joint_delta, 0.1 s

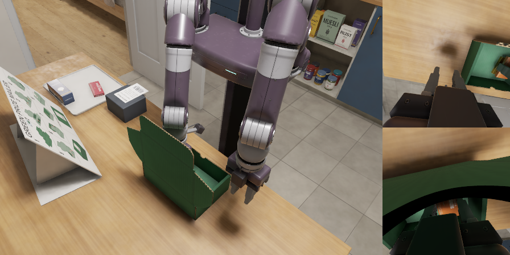R joints -37 62 18 73 0 28 39, 425 89 857, -1 -1 -100, -3 -100 1, 49. L joints 21 36 22 99 -1 22 -21, 418 331 955, 0 0 -100, -1 -100 0, 34. Torso joints 812. Base. Camera 864 532 1617, -55 -48 -68, -68 73 3

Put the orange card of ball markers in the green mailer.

R500508502495500491500491 L501501500499501501498500 B500500500
